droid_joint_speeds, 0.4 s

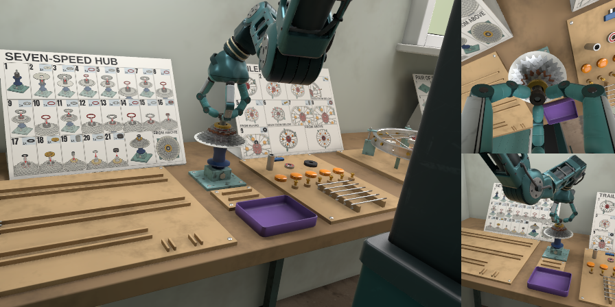R joints 26 33 75 35 -88 122, 563 -165 150, -1 0 -100, -80 -60 1, 28, tips 0 -22 136, 19 11 136, -19 11 136. Torso joints 776. Base. Camera -198 317 367, 79 -53 -32, -52 -84 11

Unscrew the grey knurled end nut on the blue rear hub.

[-0.20, -0.22, 0.38, -1.04, 0.54, 1.79, 0.87, 0.000, 0.005, -0.001, -0.008, -0.007, -0.001, 0.006, -0.004, -0.002, 0.000, 0.000, 0.000, 0.000]
